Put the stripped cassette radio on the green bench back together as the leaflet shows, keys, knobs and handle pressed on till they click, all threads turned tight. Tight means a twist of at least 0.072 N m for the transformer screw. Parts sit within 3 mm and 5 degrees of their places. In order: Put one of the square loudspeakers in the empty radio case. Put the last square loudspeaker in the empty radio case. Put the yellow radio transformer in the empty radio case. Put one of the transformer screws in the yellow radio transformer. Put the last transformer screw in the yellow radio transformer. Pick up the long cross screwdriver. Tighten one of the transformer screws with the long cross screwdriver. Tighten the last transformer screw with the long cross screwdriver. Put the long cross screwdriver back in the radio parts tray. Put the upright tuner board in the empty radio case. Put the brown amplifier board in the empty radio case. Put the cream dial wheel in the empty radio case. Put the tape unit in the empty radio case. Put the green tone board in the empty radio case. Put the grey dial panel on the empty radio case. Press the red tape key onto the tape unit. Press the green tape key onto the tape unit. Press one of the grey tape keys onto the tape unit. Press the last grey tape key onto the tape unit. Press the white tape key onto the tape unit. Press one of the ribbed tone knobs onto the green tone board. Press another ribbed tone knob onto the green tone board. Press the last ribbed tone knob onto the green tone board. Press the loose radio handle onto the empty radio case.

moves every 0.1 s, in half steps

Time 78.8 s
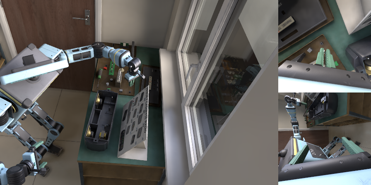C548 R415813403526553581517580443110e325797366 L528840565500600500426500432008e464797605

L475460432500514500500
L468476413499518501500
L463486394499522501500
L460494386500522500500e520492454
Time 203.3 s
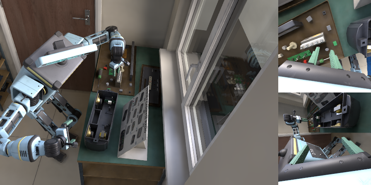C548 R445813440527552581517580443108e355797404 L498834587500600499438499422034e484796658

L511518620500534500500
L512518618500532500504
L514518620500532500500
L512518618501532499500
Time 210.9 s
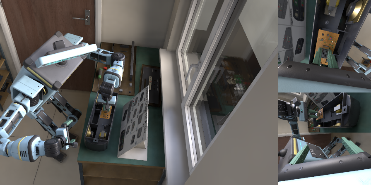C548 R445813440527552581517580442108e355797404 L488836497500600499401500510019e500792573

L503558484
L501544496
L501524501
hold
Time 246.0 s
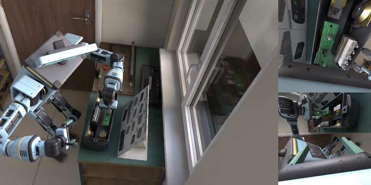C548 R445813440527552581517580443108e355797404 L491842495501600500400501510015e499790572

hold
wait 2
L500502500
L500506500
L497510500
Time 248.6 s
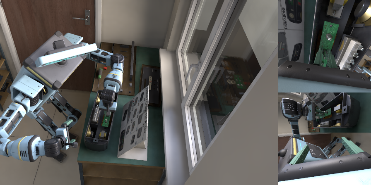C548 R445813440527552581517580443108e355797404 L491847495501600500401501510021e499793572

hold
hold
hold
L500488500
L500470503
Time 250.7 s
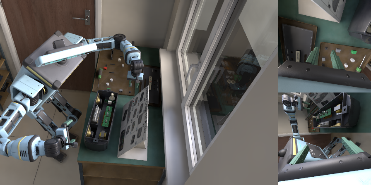C548 R445813440527552581517580443108e355796404 L535839563500600499400500509045e500793631

L590516588
L590516588500500500503
L587514589
L587514589
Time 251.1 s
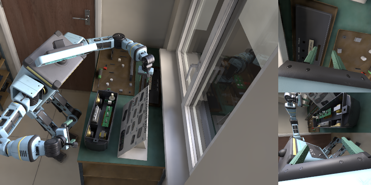C548 R445813440527552581517580443108e355796404 L552842581499600499400499509048e498795635

L578516578
L564518563501498499503
L546526544
L532536531501500499500
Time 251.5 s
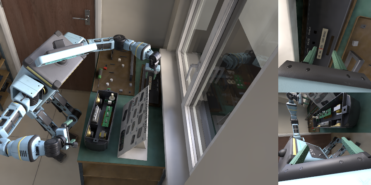C548 R445813440527552581517580442108e355796404 L567848596499600499400499508051e500797633

L518542516
L509542505
L504530501e501502499
Le499498501
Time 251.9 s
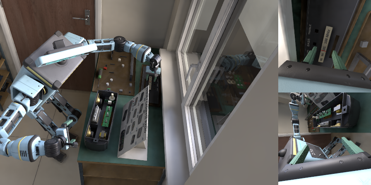C548 R445813440527552581517580443108e355796404 L569855597499600500400499509051e500799631

L500500500
hold
hold
hold
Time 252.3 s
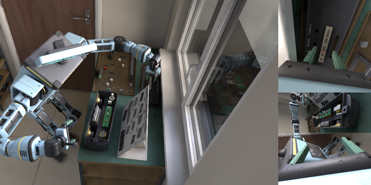C548 R445813440527552581517580443108e355796404 L569855597500600500400500509051e500799632

L500506500500500500492
L500514500500500500483
L501528499
L501536499
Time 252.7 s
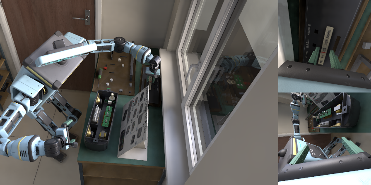C548 R445813440527552581517580443108e355796404 L569860597500600500400500509034e500801631

L501536499
L500530500
L500518500
L500506500
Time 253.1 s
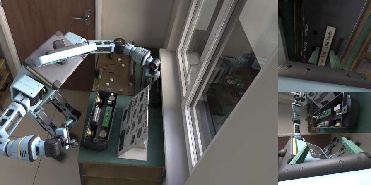C548 R445813440527552581517580443108e355796404 L569865597500600500400500509034e500804630

hold
L500500500501500499478
hold
L500500500
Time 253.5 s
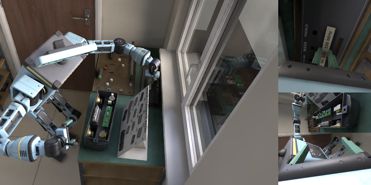C548 R445813440527552581517580443108e355796404 L569865597500600500400500509021e500804631

hold
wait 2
L500486500
L497474500
L487468499
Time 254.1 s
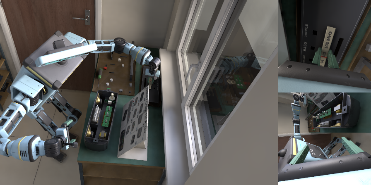C548 R445813440527552581517580443108e355796404 L569862597500600500400500509021e500803631

L476470500
L462470501499500501500
L453468501
L459460501
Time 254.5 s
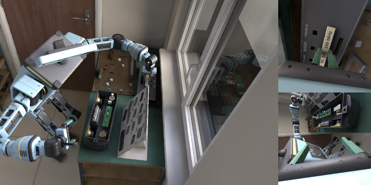C548 R445813440527552581517580443108e355796404 L560855597500600500400500509021e497800639

L473450500
L487436499
L496424499
L490426499
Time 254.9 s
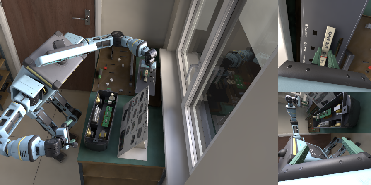C548 R445813440527552581517580443108e355796404 L558843597500600500400500508021e495795642

L477436498
L456448498
L438460498e475482540
L421472499
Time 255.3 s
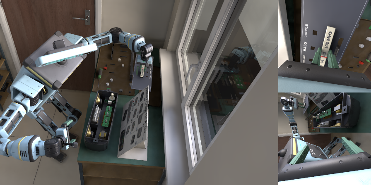C548 R445813440527552581517580443108e355796404 L547831597501600500400501509021e492791647

L409482500
L404488497
L403492491
L404494481
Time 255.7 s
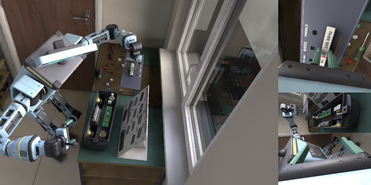C548 R445813440527552581517580443108e355796404 L526828596501600500400501508021e485791657

L409494470
L417494455
Re501500499 L424492441499502501500e514486481
L435492426e528484466
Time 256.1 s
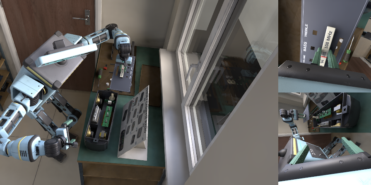C548 R445813440527552581517580443108e355796404 L509827585501600500400501509021e484790657

L444492418e539484447
L452494412e544484435
L459494410e545480422
L468494410e542480420
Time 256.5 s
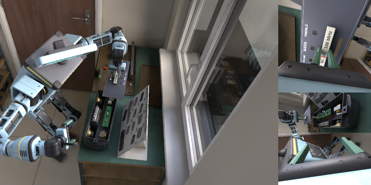C548 R445813440527552581517580442108e355797404 L499826566500600500400500509021e493786644

L473492407
L475492405
L475492405500502500500
L473494407
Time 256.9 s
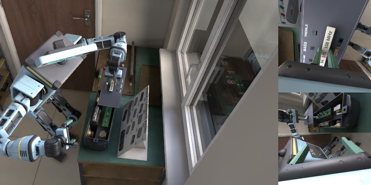C548 R445813440527552581517580442108e355796404 L493824546500600501400500510021e501783624

L475494408e513478407
L475492408
L476492406
L476492406
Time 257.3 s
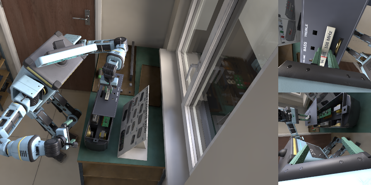C548 R445813440527552581517580442108e355797404 L489823528500600501401500510021e503779603

L475492408
L475492408
L476494409
L479500422
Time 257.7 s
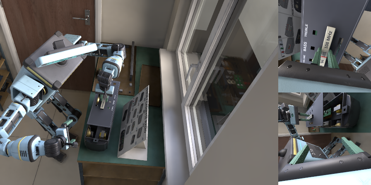C548 R445813440527552581517580442108e355797404 L483822506500600501401500510021e500778582

L484508437
L489522455
L493534472
L496538486
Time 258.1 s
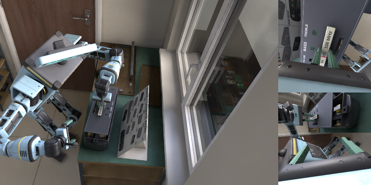C548 R445813440527552581517580443108e355797404 L480827497500600500401500510021e497780572

L498532496
L499518499
hold
hold
L500500500
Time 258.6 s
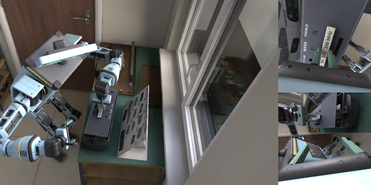C548 R445813440527552581517580443108e355797404 L480831496500600500401500510021e498782571

hold
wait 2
L500500500
L503504500501502499500
L504508501
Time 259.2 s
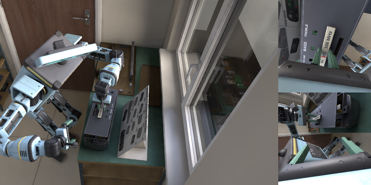C548 R445813440527552581517580443108e355797404 L480832496500600500401500511021e498783571

L504508501
L503508500
L503506500
L500506500
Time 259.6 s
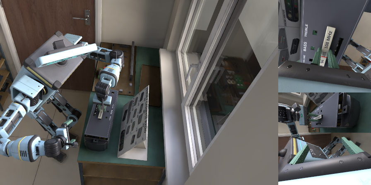C548 R445813440527552581517580443108e355797404 L481833496500600501401500511021e498784571

L500508500
L500508500
L500508500
L500508500
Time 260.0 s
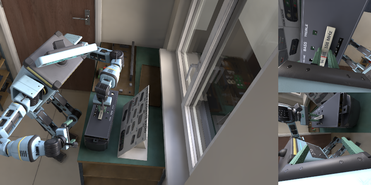C548 R445813440527552581517580443108e355797404 L481835496500600501401500511021e498785571

L500510500e500498500
L500510500
L499510499
L500512500
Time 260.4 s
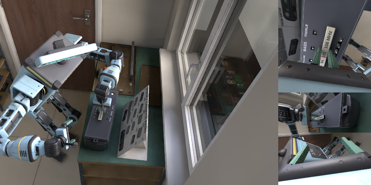C548 R445813440527552581517580443108e355796404 L481837497501600502401501511021e498785571

L500512500
L500500500500500500500
hold
hold
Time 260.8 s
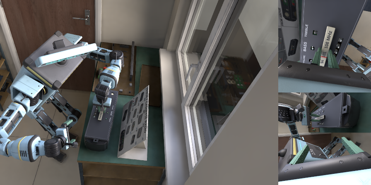C548 R445813440527552581517580443108e355796404 L481837496500600501401500511021e498785571

L501498501500500500500
hold
hold
hold
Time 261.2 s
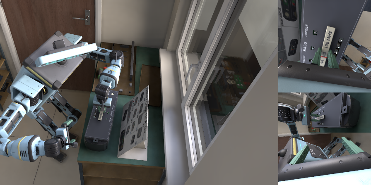C548 R445813440527552581517580443108e355796404 L481837497500600501401500511021e498785571

hold
L500502500497500500500
L500506500496500502500
L500508500
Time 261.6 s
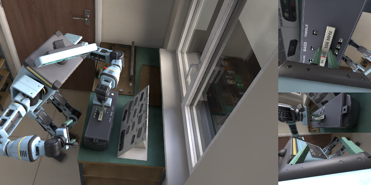C548 R445813440527552581517580443108e355796404 L481838497500600500401500511021e499785572

L500508500
L500508500
L500508500
L501506501
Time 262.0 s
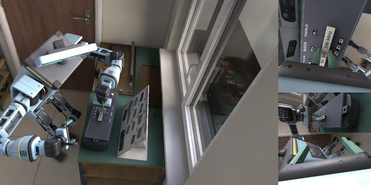C548 R445813440527552581517580443108e355796404 L481839496500600499401500511021e499786572

hold
hold
hold
L499502501
L497502500
L497504500
hold
L499506501
hold
L499508501
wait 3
L500504500503502500510
L500500500503502500507
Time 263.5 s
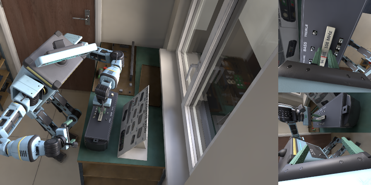C548 R445813440527552581517580443108e355796404 L481839496500600499401500511022e499786572

L499494501
L499484501500500500500
L500472500
L501462499
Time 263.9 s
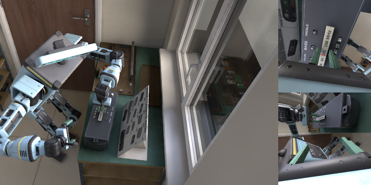C548 R445813440527552581517580443108e355796404 L481836496500600499401500511028e498785572

L500464497
L499474499
L500488500
L500496500
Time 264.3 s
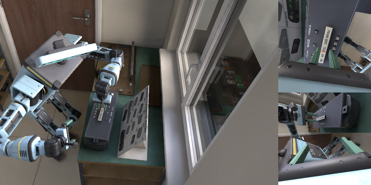C548 R445813440527552581517580443108e355796404 L481830496500600499401500511028e498782572

hold
hold
B497498500
B488491500
B476482500
